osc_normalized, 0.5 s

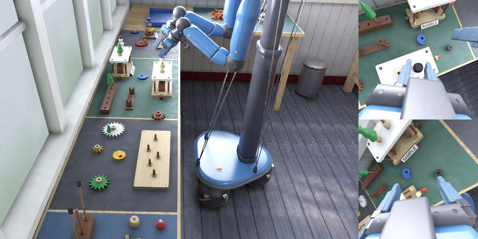R 489 -158 995, 50 7 -87, -44 -84 -31, 94. L 466 23 1025, 47 -27 -84, -50 -87 0, 34. Base. Camera 398 1642 1774, -2 -80 -59, -100 0 3

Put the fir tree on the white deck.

[0.000, 0.000, 0.000, 0.000, 0.000, 0.000, -1.00, -0.036, 0.024, 0.067, 0.000, 0.000, 0.000, 0.19, 0.000, 0.000, 0.000]
